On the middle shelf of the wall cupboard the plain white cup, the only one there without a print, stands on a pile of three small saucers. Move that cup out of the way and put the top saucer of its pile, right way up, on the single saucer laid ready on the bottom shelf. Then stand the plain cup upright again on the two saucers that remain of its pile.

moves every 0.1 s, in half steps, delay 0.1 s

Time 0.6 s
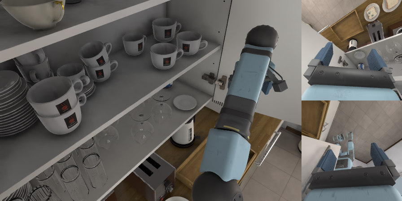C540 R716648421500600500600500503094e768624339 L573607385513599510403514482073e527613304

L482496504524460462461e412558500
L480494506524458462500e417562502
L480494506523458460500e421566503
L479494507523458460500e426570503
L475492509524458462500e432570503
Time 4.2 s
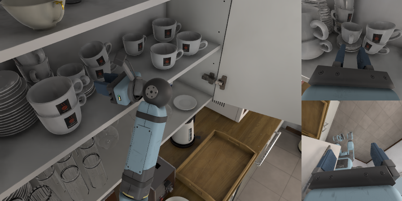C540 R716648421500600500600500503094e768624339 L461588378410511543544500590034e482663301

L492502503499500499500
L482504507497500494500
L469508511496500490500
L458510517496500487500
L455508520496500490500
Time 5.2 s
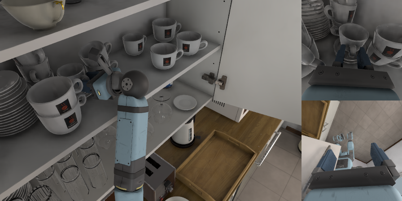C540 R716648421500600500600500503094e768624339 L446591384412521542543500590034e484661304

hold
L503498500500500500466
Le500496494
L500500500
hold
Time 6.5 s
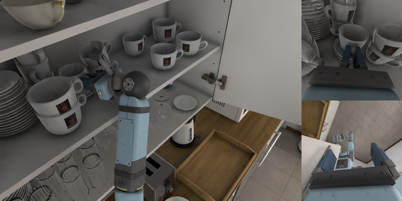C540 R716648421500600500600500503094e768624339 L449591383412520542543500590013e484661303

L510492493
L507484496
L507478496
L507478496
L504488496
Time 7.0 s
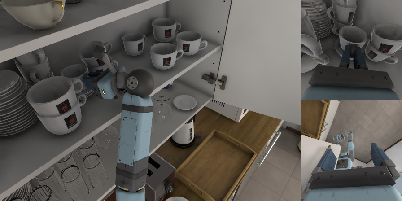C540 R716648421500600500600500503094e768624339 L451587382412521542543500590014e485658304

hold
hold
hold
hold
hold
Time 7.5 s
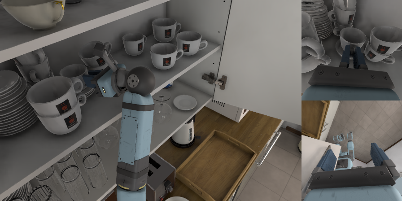C540 R716648421500600500600500503094e768624339 L451587381412521542543500590014e485658304

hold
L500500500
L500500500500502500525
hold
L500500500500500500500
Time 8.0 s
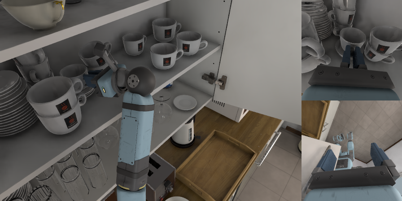C540 R716648421500600500600500503094e768624339 L451587381412521543544500590028e485659304

hold
hold
hold
L494508503
L489516506500502500500
L486520506500502500497
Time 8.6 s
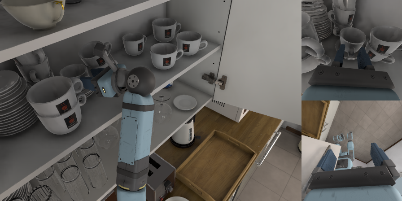C540 R716648421500600500600500503094e768624339 L451588382412521543544500590036e484660303

L489518506
L493510504
L499504501
hold
L500500500500500500467
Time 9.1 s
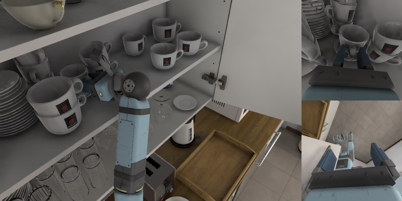C540 R716648421500600500600500503094e768624339 L449591383412521544545500589033e483662303

hold
hold
hold
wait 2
L503500497
L507502496
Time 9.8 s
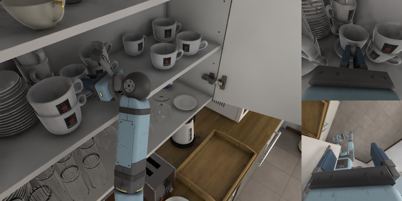C540 R716648421500600500600500503094e768624339 L449591382412521544545500589013e483662303

L507502496
L504500496
L503492497
L504482496500502500500
L507476496
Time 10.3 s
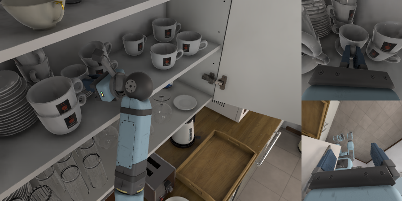C540 R716648421500600500600500504094e768624339 L450589381413521544545500589013e484661303

L508478494
L507486496
hold
hold
hold
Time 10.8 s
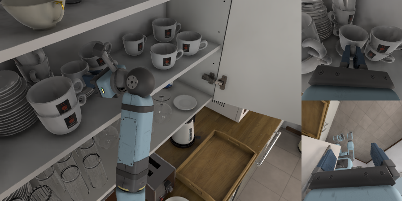C540 R716648421500600500600500503094e768624339 L451586381413521544545500589013e485659304

L514500494e500496492
L532498487
L555496484501498501500
L573498486
L586502498500498500500
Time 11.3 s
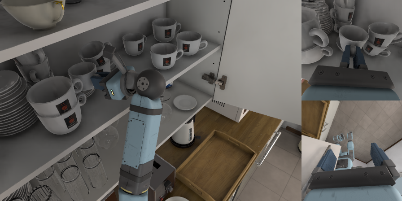C540 R716648421500600500600500504094e768624339 L462586378412520544545500590013e485659302

L591506511
L588512528500502500500
L585516542500504500500e516480521
L579520548500504500500
L574520545500504500500
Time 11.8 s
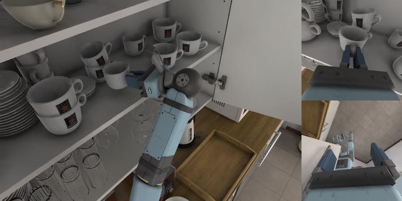C540 R716648421500600500600500503094e768624339 L486590386413520545546500589013e488654308

L558524535
L541526524500502500500
L521524513
L508518503
L501510499
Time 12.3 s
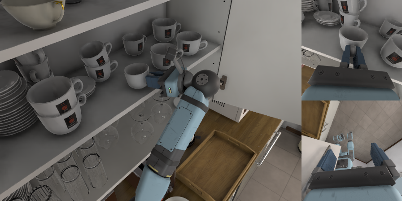C540 R716648421500600500600500503094e768624339 L496596392414521546547500588013e490654312

hold
hold
L501500501500500500523
hold
hold
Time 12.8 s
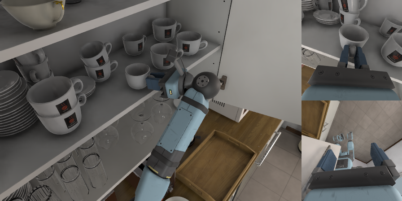C540 R716648421500600500600500503094e768624339 L496597392414520546547500588036e489654312

hold
hold
hold
L514498491494502500500
L532494482489502500500
L552488467482504501500
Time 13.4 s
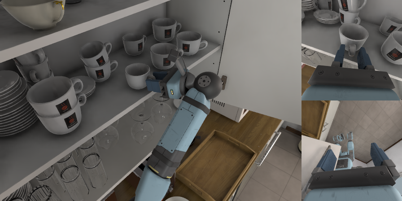C540 R716648421500600500600500503094e768624339 L499597390414522546548503588036e490653312

L555486459472506503500e517464486
L521488462462510507500e508472475
L476492468455512511500e497490472
L449498475452512511500e493500473
L441498478452512511500
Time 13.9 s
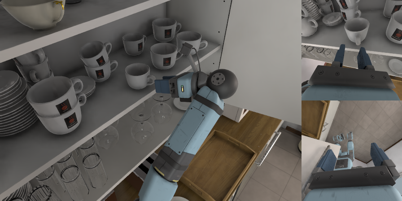C540 R716648421500600500600500503094e768625339 L501594380416532544554538575036e491648306

L443496478453512513500
L449494478453512513500
L449494478452512514500
L443496478452512511478
L436500485452514511500
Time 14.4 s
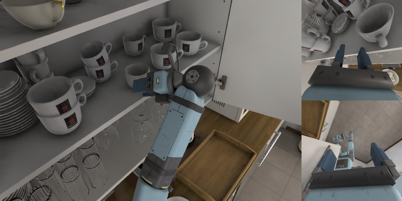C540 R716648421500600500600500503094e768625339 L486593374417541537554572543036e490649301

L434502493452516511500
L428504507453518510500
L421506520456518510500e500496497
L418512531459520507500e503494503
L421514537465520504500
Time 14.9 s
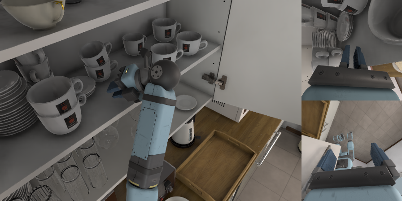C540 R716648421500600500600500503094e768624339 L464594377419549531551586498014e489648299

L439512533473514504500
L462508521483508503500
L483502511493506501500
L497500503499502501500
hold
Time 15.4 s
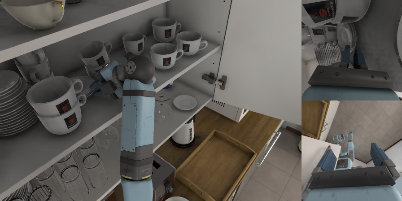C540 R716648421500600500600500503094e768624339 L455596382420552530548586482014e491648302

L500500500500500500500
hold
L499500501
L492504500
L484506501
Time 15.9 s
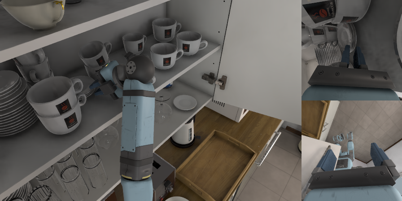C540 R716648421500600500600500503094e768624339 L454596382420552530548586481014e490648302

L480506503
L483506503
L487504504
L492500503
L493500501
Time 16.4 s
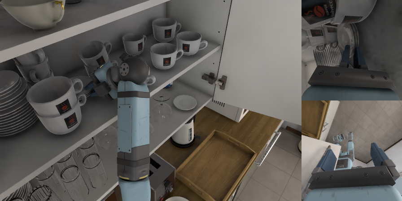C540 R716648421500600500600500503094e768624339 L450598383420552530548585482014e490648303

L493500501
hold
hold
L499500501500500500486
hold
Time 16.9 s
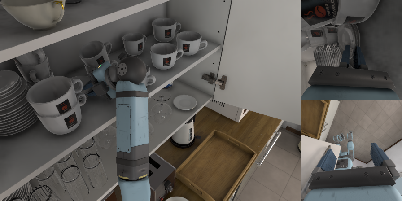C540 R716648421500600500600500503094e768624339 L449598383420552530548586482014e490648303

L500500500
hold
hold
hold
L499498501501500504500
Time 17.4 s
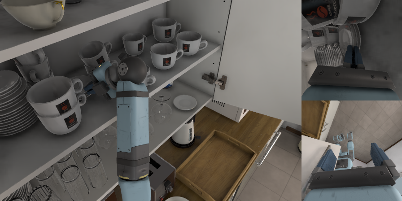C540 R716648421500600500600500503094e768624339 L449597383420551531548586482004e490649303

L499494501503498508500
L501490499506498514500
L503486497507500521500
L504484499509500523500
L506482497509500523500
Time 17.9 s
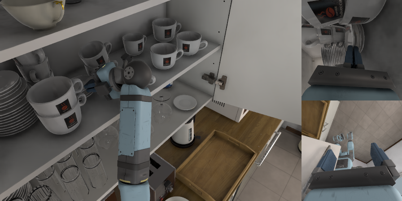C540 R716648421500600500600500503094e768624339 L450594383412536532533593488003e488651300

L508486497507500518500
L507490499506500514500
hold
hold
hold
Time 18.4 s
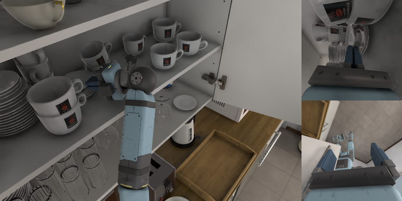C540 R716648421500600500600500503094e768624339 L451592383409525533523597491003e487653299

L514496486
L534492474501502501500
L562486477501504504500e497506497
L586478484501506504500
L602476494501508504500
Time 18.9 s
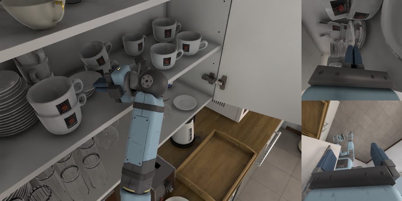C540 R716647421500600500600500503094e768625339 L463589378410523536521597492003e486653298

L607478494501510504500
L605484477501514504500
L599492460501518501500
L595498447501522501500
L593502443501524501500e493508493
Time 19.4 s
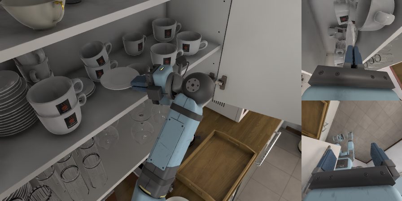C540 R716648421500600500600500503094e768625339 L492586370416520550517598490003e487651296

L593504446500524500500
L595510453500524500500
L596526474500522500500
L592546498500518500500
L579562525500514500500
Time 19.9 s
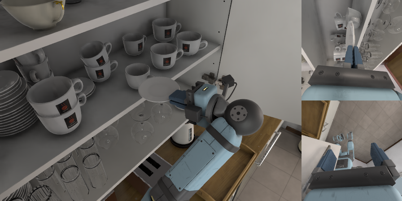C540 R716648421500600500600500503094e768624339 L518591361428519566514598487003e487652296

L565572548500510500500e501504518
L560576559499508499500e503502523
L558576558499508499500e506502528
L560576556500508500500e507500530
L558574558500506500500e510494527
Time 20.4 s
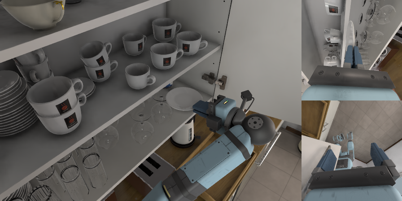C540 R716648421500600500600500503094e768624339 L535612375433519572513598486003e488652303

L557574556500506500500e514492531
L557576556500508500500e516494538
L558576558499508499500
L557574556499506499500
L558574558500506500500
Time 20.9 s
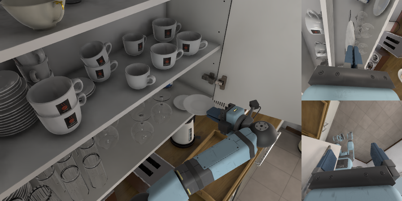C540 R716648421500600500600500503094e768624339 L551633391438520576513598484003e493650315

L557574559500508500500
L551574562
L541572566500506500500e527502552
L521566578500506500500e521508544
L496556586500506500500
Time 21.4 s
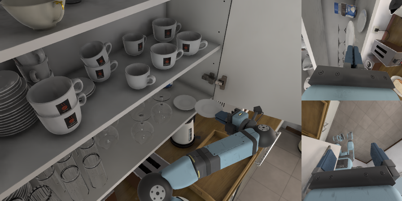C540 R716648421500600500600500503094e768624339 L563653410442520579512598483003e500651330

L469540591
L449526591
L441516585
L441510577e492518503
L452504557
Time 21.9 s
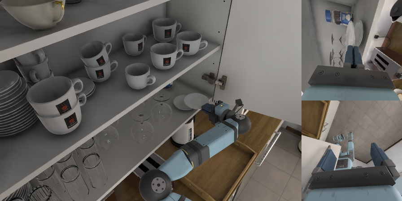C540 R716648421500600500600500503094e768625339 L551661434443521580512598483003e499658335

L468500535
L484500516
L494498503
hold
hold
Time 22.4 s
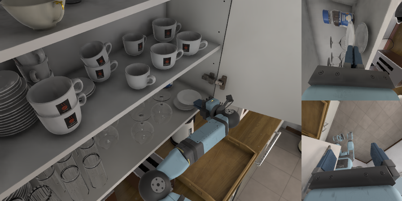C540 R716648421500600500600500504094e768625339 L547662439443521580512598483003e499659335

hold
hold
L493510507497500497500
L486522514493500496500
L484530516491500494500
L486532514491500494500
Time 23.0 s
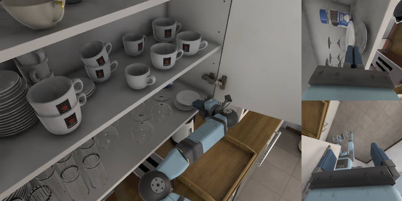C540 R716648421500600500600500503094e768625339 L545665441444525579514597480003e498661336

L492528509493500496500
L499518501496500496500
L501506499
hold
hold
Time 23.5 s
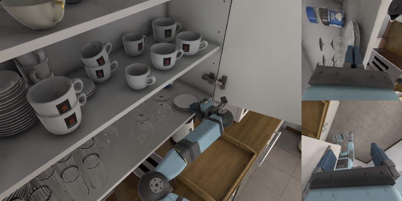C540 R716648421500600500600500503094e768625339 L544670442445530578518595476003e498663336

hold
L500502500497500500514
hold
hold
hold
hold
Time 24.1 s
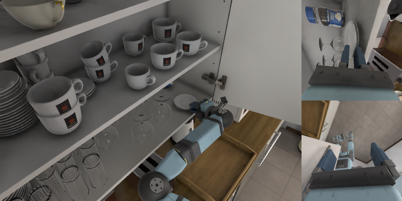C540 R716648421500600500600500503094e768625339 L544670442445531577518595475017e498663336

hold
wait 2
L510498487506500500500
L517492472513498499500
L508472455523492491500e490494482
L494450443528486483500
